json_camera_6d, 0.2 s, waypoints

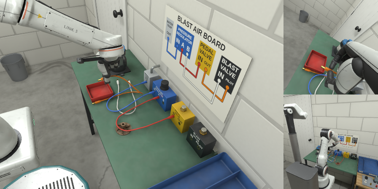R -171 -74 982, -3 71 70, -26 -68 68, 0, tips 24 53 154, 26 78 157, 9 64 89, -14 61 80, -31 59 72. Base. Camera 796, 1 -74 -67
{"arm": {"position": [-0.171, -0.074, 0.982], "rotation": [-0.965, 0.162, -0.206, -0.260, -0.685, 0.681], "gripper": 0.000, "thumb": [0.024, 0.053, 0.154], "index": [0.026, 0.078, 0.157], "middle": [0.009, 0.064, 0.089], "ring": [-0.014, 0.061, 0.080], "little": [-0.031, 0.059, 0.072]}, "base": [0.000, 0.000, 0.000]}

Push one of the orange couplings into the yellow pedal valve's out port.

{"arm": {"position": [-0.163, -0.117, 0.954], "rotation": [-0.960, 0.241, -0.141, -0.273, -0.694, 0.666], "gripper": 0.000, "thumb": [0.027, 0.070, 0.145], "index": [0.030, 0.062, 0.147], "middle": [0.009, 0.064, 0.090], "ring": [-0.014, 0.061, 0.080], "little": [-0.030, 0.059, 0.073]}, "base": [0.000, 0.000, 0.000]}
